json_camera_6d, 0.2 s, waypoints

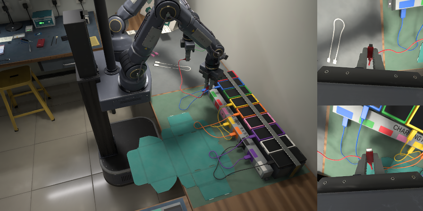R 255 -98 1280, 2 70 71, 69 51 -52, 15. L 163 -268 1416, 1 70 71, 6 71 -70, 12. Base. Camera 998, -2 -70 -71
{"right": {"position": [0.255, -0.098, 1.280], "rotation": [0.726, -0.501, 0.471, 0.687, 0.509, -0.519], "gripper": 0.015}, "left": {"position": [0.163, -0.268, 1.416], "rotation": [0.998, -0.051, 0.036, 0.061, 0.708, -0.703], "gripper": 0.012}, "base": [0.000, 0.000, 0.000]}

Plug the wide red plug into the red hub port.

{"right": {"position": [0.270, -0.020, 1.322], "rotation": [0.947, -0.243, 0.211, 0.321, 0.670, -0.669], "gripper": 0.000}, "left": {"position": [0.167, -0.208, 1.384], "rotation": [0.973, -0.169, 0.156, 0.230, 0.689, -0.688], "gripper": 0.000}, "base": [0.000, 0.000, 0.001]}
